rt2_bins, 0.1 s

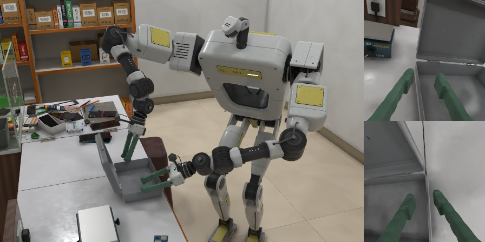R 569 -374 77, 43 -14 -89, -62 -76 -19, 35. L 722 -179 80, 45 -81 -36, -85 -52 9, 42. Camera 1816 556 988, -80 -41 -43, -46 89 -1

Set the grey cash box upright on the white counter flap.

0 128 128 122 128 128 128 190 128 128 121 128 128 128 169
